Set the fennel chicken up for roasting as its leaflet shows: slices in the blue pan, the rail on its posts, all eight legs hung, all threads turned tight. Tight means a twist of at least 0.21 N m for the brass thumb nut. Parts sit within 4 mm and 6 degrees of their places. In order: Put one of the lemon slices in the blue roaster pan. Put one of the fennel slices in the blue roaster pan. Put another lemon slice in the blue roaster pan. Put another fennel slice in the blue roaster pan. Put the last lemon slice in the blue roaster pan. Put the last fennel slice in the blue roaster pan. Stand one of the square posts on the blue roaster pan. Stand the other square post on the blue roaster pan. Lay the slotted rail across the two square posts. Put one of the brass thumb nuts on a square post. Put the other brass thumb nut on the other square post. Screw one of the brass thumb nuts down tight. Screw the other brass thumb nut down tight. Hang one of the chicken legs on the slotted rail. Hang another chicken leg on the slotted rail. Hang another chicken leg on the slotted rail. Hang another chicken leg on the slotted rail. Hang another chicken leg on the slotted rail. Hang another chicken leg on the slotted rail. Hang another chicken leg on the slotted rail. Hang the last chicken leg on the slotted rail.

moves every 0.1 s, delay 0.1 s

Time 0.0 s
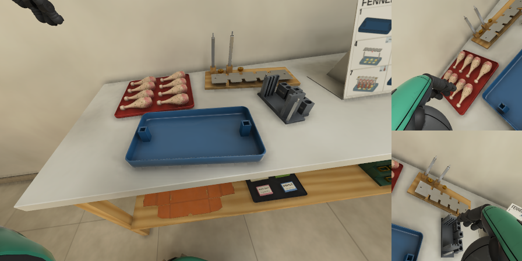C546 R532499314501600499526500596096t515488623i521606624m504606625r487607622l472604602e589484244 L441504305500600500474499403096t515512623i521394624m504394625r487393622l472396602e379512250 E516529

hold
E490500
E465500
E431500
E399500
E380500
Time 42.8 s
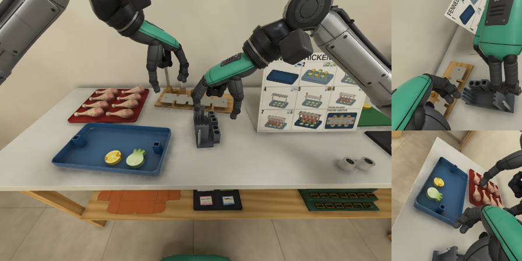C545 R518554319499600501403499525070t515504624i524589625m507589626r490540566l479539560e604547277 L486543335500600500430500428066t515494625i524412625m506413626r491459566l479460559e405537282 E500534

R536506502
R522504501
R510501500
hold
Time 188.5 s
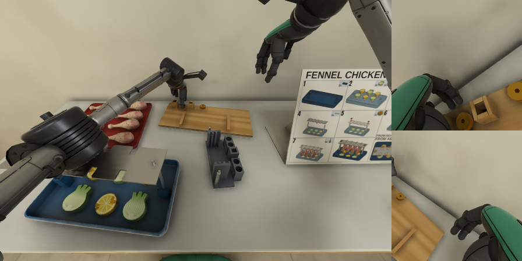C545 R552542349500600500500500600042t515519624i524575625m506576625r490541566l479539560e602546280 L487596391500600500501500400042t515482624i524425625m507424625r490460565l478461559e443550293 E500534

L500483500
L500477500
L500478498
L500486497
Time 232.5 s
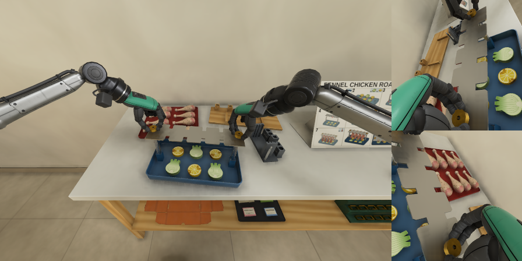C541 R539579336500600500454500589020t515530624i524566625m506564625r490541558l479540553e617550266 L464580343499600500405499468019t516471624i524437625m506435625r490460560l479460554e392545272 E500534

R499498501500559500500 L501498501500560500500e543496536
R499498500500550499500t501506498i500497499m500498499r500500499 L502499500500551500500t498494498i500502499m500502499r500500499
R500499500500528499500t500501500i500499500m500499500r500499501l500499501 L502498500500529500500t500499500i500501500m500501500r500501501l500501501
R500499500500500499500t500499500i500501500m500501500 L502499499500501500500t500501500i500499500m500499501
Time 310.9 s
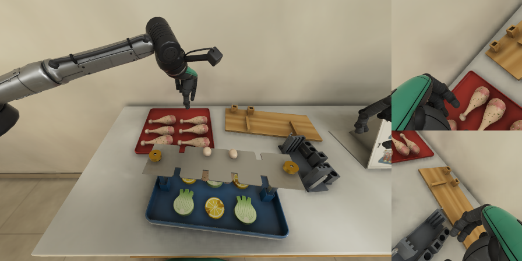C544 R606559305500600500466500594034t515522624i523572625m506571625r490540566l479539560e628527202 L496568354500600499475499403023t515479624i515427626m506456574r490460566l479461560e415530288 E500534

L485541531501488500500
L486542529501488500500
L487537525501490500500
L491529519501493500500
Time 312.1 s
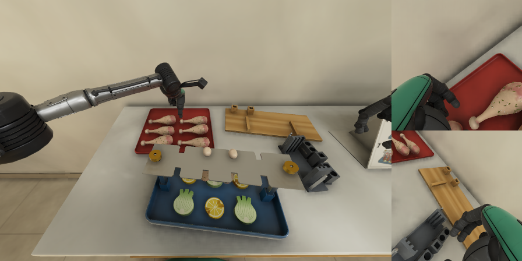C544 R606559305500600500466500594034t515522624i523572625m506571625r490540566l479539560e628527202 L486592373500600500500500400023t515480624i515427626m506456574r490460566l479461560e422540291 E500534

L499526502500501501500
L499528501t500497500i500504500
L499523501t500495500i500506500
L500516500i500506500
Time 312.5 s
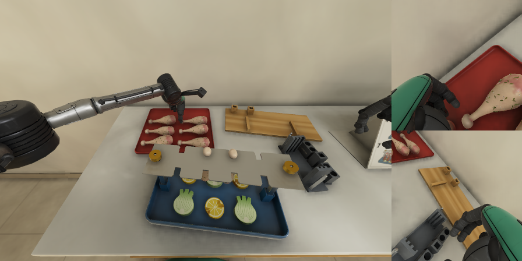C544 R606559305500600500466500594034t515522624i523572625m506571625r490540566l479539560e628527202 L486602374499600500499500400022t515479624i515428626m506456574r490460566l479461560e423544291 E500534

L500508500t500496500i500507500
Lt500496500i500506500
Lt499496500i500507500
Lt499496500i500507500
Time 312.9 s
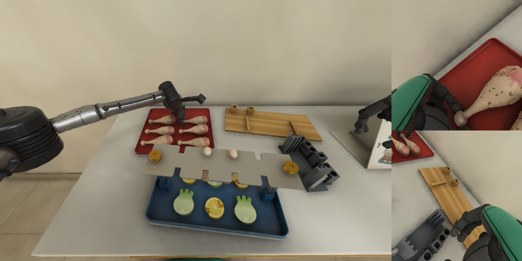C544 R606559305500600500466500594034t515522624i523572625m506571625r490540566l479539560e628527202 L486606374499600500499500400012t516474624i516436626m506456574r490460566l479461560e423547291 E500534

Lt500499500i500504499
Lt501494498i501507497m500500499r500500499l500500499
Lt501489497i502510496m500500497r500500497l500500497
Lt501487496i502511496l501500497
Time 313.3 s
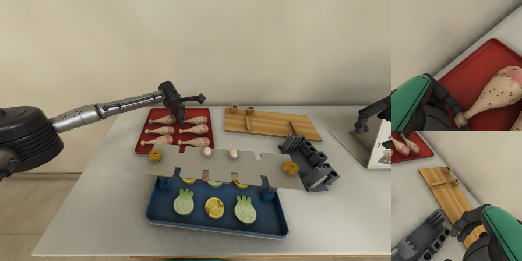C544 R606559305500600500466500594034t515522624i523572625m506571625r490540566l479539560e628527202 L486606374499600500499500400011t515473625i515439626m506456574r490460566l479461560e423546291 E500534

Lm500500497r500500497
Lm500500497r500500497l501499497
L500498499i502512496m500500497
L502490499m500500497r500500497l500500498
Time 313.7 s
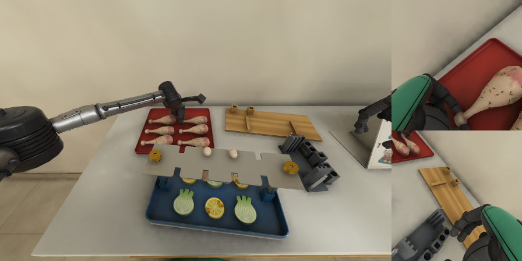C544 R606559305500600500466500594034t515522624i523572625m506571625r490540566l479539560e628527202 L486606374499600500499500400008t516471624i516439625m506456570r490460562l479461556e423547291 E500534

L504480500m500500497r500500497l500500498
L508472500e503486503
L512467499500500499500m500500497r500499497l500499498e506484504
L518464499e511484505
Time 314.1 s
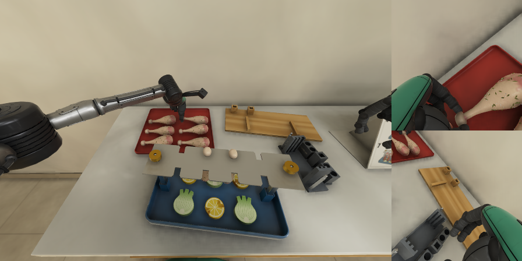C544 R606559305500600500466500594034t515522624i523572625m506571625r490540566l479539560e628527202 L487599374499600500499500400008t516471624i516440625m506456567r490460559l479460553e424544291 E500534

L524464499m500500497e517485506
L531469499i501511497r499499499l500499499e525486508
L534470499
L532466499
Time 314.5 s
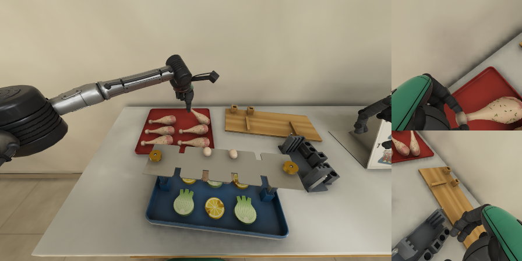C544 R606559305500600500466500594034t515522624i523572625m506571625r490540566l479539560e628527202 L495587374500600500499500400008t515471624i516440625m506456564r490459557l479460552e430537294 E500534

L527461498m500499499r500498499
L522458490500504500500
L519459479500508500500
L520468466500512500500e492485498
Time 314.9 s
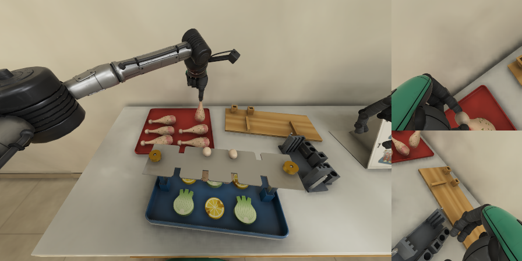C544 R606559305500600500466500594034t515522624i523572625m506571625r490540566l479539560e628527202 L508571372500600500497500400009t515471624i515439626m507455563r490457556l478459551e439531295 E500534

L522480457500515500500e489489498
L524492452500516500500
L525497450499516500500
L526500449499516500500
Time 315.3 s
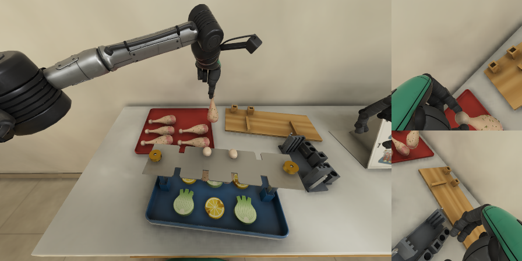C544 R606559305500600500466500594034t515522624i523572625m506571625r490540566l479539560e628527202 L517561356500600501478501402009t515471624i515439626m507455563r490457556l478459551e435527294 E500534

L525500449499516500500
L525501449499515500500e501499500
L526500449499515500500e503496500
L526500449500516500500
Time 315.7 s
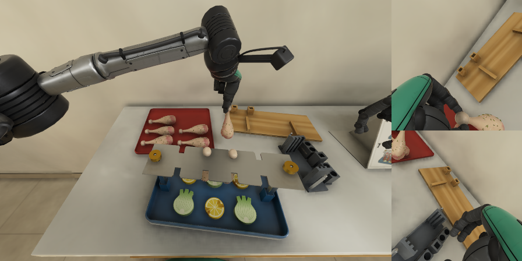C544 R606559305500600500466500594034t515522624i523572625m506571625r490540566l479539560e628527202 L528562335500600500457500410009t515471624i515439626m507455563r490457556l478459551e434528294 E500534

L525502450500516500500
L523506454499514500500
L519509459499512500500
L511509467499508500500
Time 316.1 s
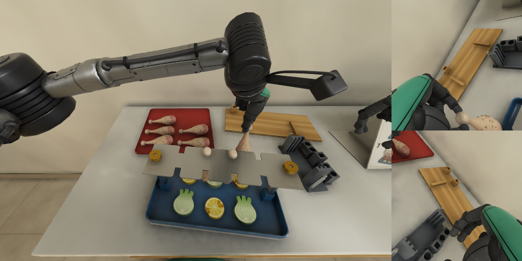C544 R606559305500600500466500594034t515522624i523572625m506571625r490540566l479539560e628527202 L538563315500600501439500421009t515471624i515439626m507455563r490457556l478459551e438528295 E500534

L503506475
L499503487
L499501495
hold
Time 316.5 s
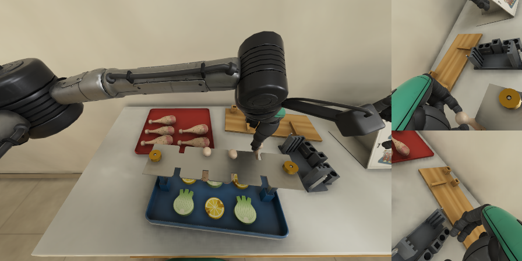C544 R606559305500600500466500594034t515522624i523572625m506571625r490540566l479539560e628527202 L541565305500600500433500425009t515471624i515439626m507455563r490457556l478459551e439529295 E500534

hold
L500500495
L499500490e499496500
L499500486
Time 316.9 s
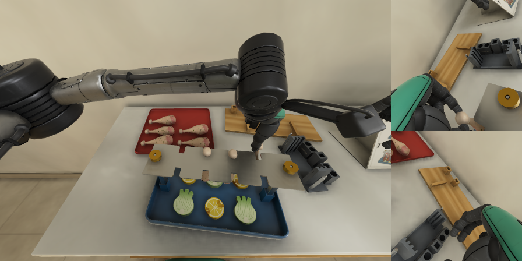C544 R606559305500600500466500594034t515522624i523572625m506571625r490540566l479539560e628527202 L541566304500600500434500425009t515471624i515439626m507455563r490457556l478459551e439529295 E500534

L499500487
L499501489
L499502492
hold
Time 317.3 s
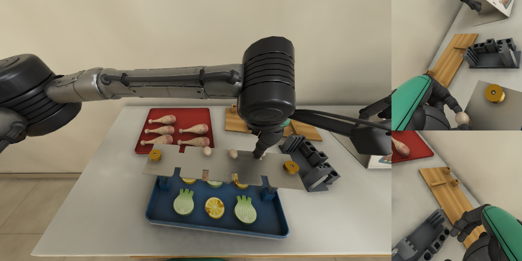C544 R606558305500600500466500594034t515522624i523572625m506571625r490540566l479539560e628527202 L540566299500600500434500425009t515471624i515439626m507455563r490457556l478459551e440528295 E500534

hold
hold
Lt501495499i501506498
Lt500499500i500501500
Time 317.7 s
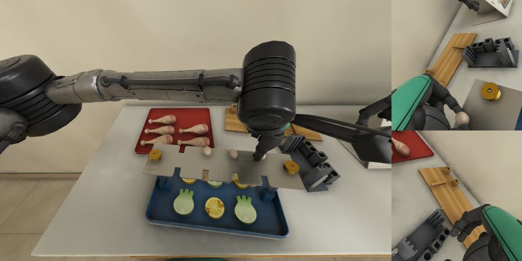C544 R606558305500600500466500594034t515522624i523572625m506571625r490540566l479539560e628527202 L540566298500600500434500425009t515471624i515439626m507455563r490457556l478459551e440528295 E500534

Lt500501500i500499500
Lt500501500i500498500
Lt500502500i500498500
Lt500502500i499497500
